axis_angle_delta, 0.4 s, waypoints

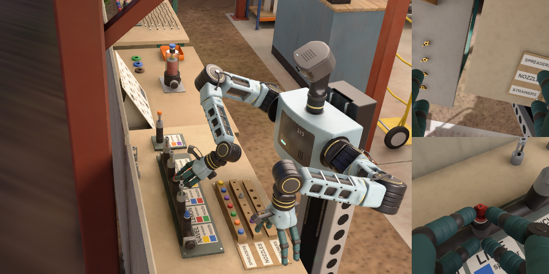R 504 -116 988, 56 -47 -69, -65 -76 -1, 8, tips 19 -12 131, 19 13 131, -19 9 129, -19 -8 129. L 462 401 1126, 0 0 -100, 0 -100 0, 112, tips 19 66 131, 19 -66 131, -19 -66 131, -19 66 131. Base. Camera 1113 1166 2076, -40 -74 -54, -89 45 5

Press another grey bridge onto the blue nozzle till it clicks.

right position: 0.1 -0.1 1.1; rotation: 0.25 0.57 -0.78 1.9; gripper: 3.5; thumb: 0.0 -1.7 0.0; index: 0.0 1.5 0.0; middle: 0.0 1.9 0.1; ring: 0.0 -2.0 0.1
left position: 0.0 0.0 0.0
base: 0.0 0.0 0.0
